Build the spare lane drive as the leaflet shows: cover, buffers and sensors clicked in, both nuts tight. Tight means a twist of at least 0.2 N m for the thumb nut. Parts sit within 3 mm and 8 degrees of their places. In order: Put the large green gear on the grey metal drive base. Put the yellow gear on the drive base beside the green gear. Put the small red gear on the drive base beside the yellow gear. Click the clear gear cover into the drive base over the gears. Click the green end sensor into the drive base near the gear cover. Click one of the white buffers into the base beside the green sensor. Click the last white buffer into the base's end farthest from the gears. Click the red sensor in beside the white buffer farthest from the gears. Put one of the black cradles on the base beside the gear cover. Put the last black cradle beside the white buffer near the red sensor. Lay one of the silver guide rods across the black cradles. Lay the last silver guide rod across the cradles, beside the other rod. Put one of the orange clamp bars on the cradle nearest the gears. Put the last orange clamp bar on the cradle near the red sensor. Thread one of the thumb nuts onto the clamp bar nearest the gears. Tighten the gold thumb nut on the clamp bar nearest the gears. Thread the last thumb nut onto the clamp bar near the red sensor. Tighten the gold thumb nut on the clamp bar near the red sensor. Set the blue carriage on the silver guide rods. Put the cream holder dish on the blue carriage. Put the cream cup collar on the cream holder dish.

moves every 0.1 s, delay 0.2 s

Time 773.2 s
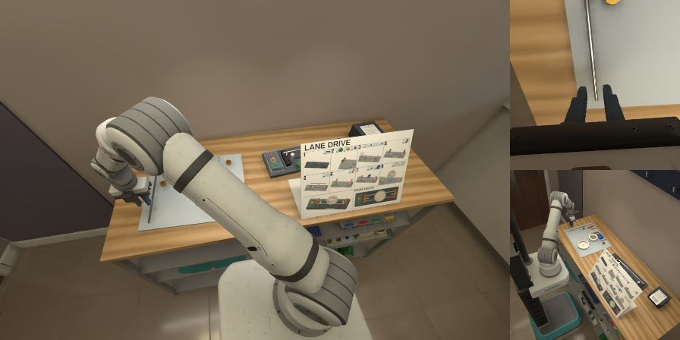C551 R397673347500600501599500516022e460556311 E491552

hold
hold
R499504509
R497508519
R496511527
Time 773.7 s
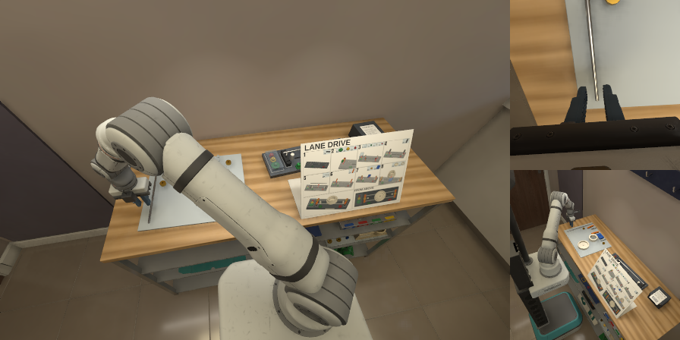C551 R397673348500600501599500516022e460557312 E491552

R496512530
R495512531
R495513530500500501500
R496517525
R497520518
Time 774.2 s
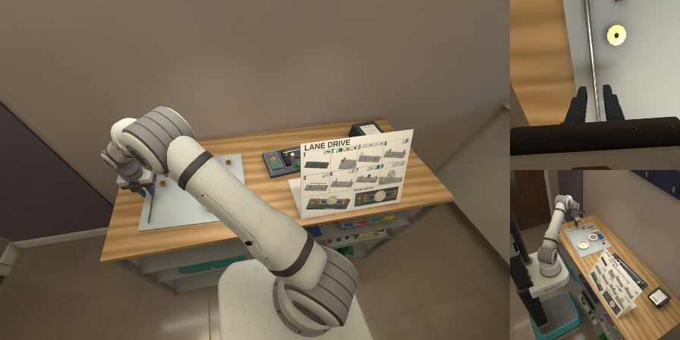C551 R395679363500600500599500516022e458568320 E491552

R498519509500500500500
R499515503
hold
R501502500
hold
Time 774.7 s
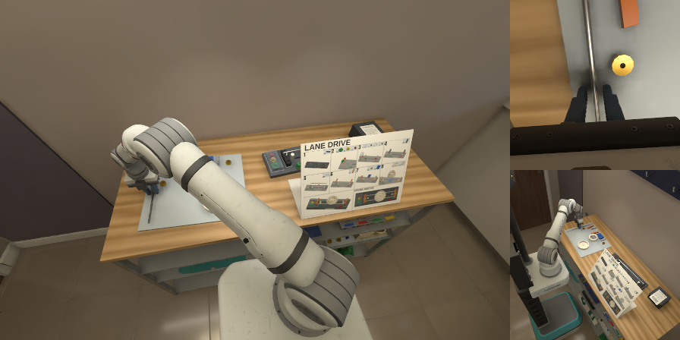C551 R394687368500600500599500516022e456576324 E491552

hold
R500500499500500500478
hold
hold
R500499500
hold
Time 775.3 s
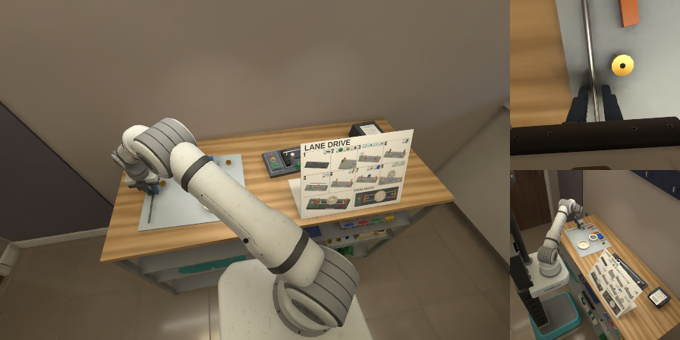C551 R394687368500600500599500516011e456576324 E491552

hold
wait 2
R500488500
R501474501
R508459502500503500500
R518453504500506500500
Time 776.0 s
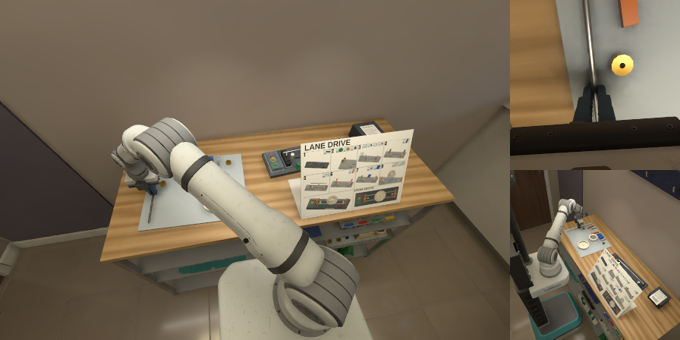C551 R394684368499600500599501516007e458573323 E491552

R534459509500508500500
R549473513500510500500
R558488515500512500500
R560495515500513499500
R561499515499514499500
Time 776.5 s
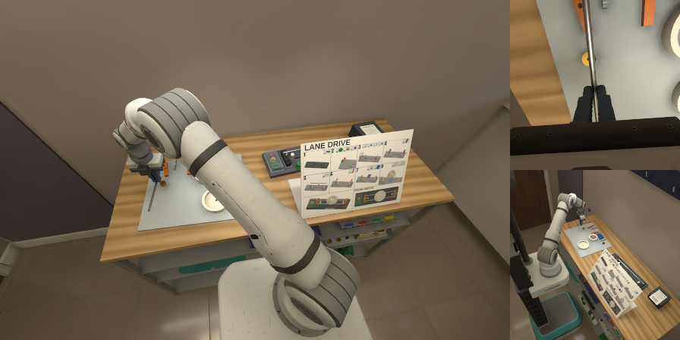C551 R410666373499600500600501503007e471554324 E491552

R561499515499515500500
R561500515500516500500
R561499515500516499500
R560499515500517499500
R560499516500517499500
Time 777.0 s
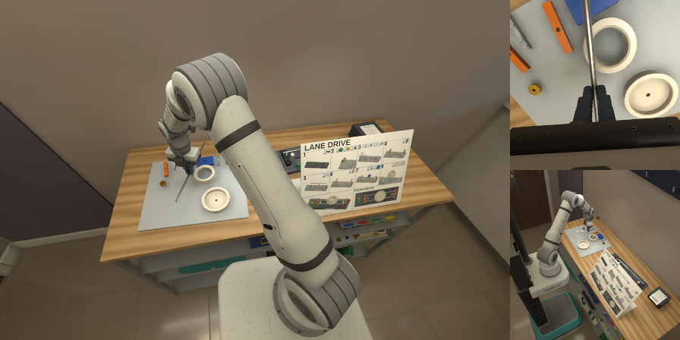C551 R442666381499600500597501476007e487544328 E491552

R561499516500518500500
R561499515500518500500
R561500515500518499500
R560499515500518499500
R560499516501518499500
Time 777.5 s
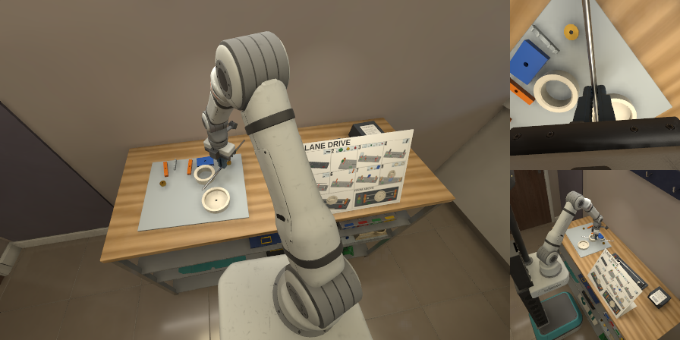C551 R474666389499600500584501446007e504540333 E491552

R561499516501517500500
R561500516500517500500
R560500515500517499500
R560500515500516499500
R560499516500515499500
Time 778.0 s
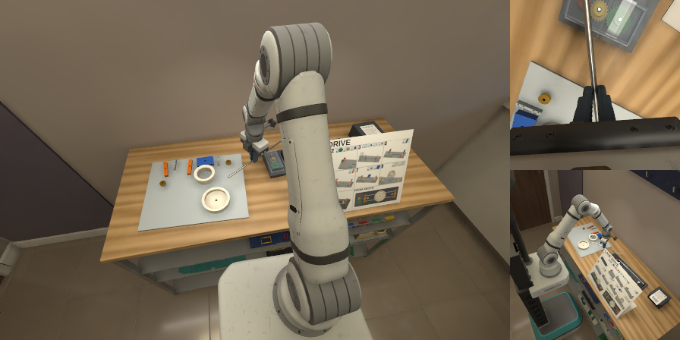C551 R505666397499600500563501422007e520539337 E491552

R561499516500515500500
R561500516500514500500
R561499515500513499500
R560499515500512499500
R559501515500510499500
